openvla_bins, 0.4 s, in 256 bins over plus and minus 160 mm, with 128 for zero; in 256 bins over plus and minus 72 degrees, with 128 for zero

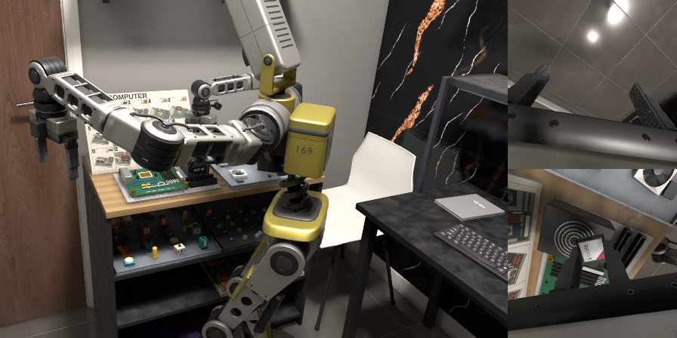R -200 -95 1790, -6 91 41, 88 25 -41, 30. L -440 -9 1068, -7 91 41, 78 31 -54, 110. Base. Camera 798, 7 -91 -41

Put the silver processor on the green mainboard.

60 151 106 126 153 140 2 128 128 128 128 128 128 255 128 128 128
